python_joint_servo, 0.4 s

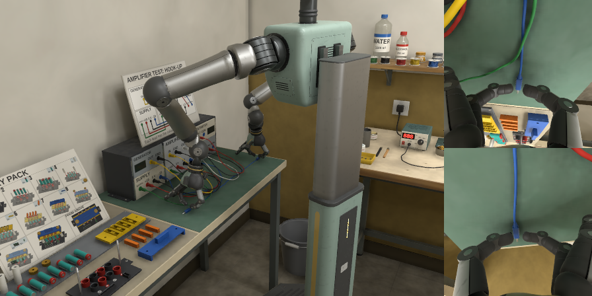R joints 64 24 -107 89 -70 -37 138, 456 -159 18, 16 -21 -96, 94 34 8, 13, tips 0 -16 129, 23 102 130, 0 15 130, -23 102 129. L joints 64 65 -121 114 -50 -42 147, 284 407 19, 3 26 -97, -97 -21 -8, 14, tips 0 17 129, 23 -102 130, 0 -15 130, -23 -100 132. Torso joints 930. Base. Camera -892 1245 815, 70 -61 -36, -66 -75 -3
right.servo_j([1.109, 0.412, -1.867, 1.561, -1.218, -0.654, 2.410])
right.gripper.move(0.013)
right.move_thumb(0.000, -0.016, 0.129)
right.move_index(0.023, 0.102, 0.130)
right.move_middle(0.000, 0.015, 0.130)
right.move_ring(-0.023, 0.102, 0.129)
left.servo_j([1.113, 1.134, -2.117, 1.981, -0.881, -0.735, 2.565])
left.gripper.move(0.014)
left.move_thumb(0.000, 0.017, 0.129)
left.move_index(0.023, -0.102, 0.130)
left.move_middle(0.000, -0.015, 0.130)
left.move_ring(-0.023, -0.100, 0.132)
torso.move(0.930)
base.move(0.000, 0.000, 0.000)

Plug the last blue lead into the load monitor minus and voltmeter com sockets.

right.servo_j([1.078, 0.404, -1.877, 1.512, -1.160, -0.659, 2.364])
right.move_index(0.023, 0.102, 0.129)
right.move_middle(0.000, 0.014, 0.130)
right.move_ring(-0.023, 0.103, 0.129)
left.servo_j([1.073, 1.101, -2.119, 1.926, -0.825, -0.731, 2.536])
left.move_thumb(0.000, 0.016, 0.129)
left.move_middle(0.000, -0.015, 0.131)
left.move_ring(-0.023, -0.103, 0.128)
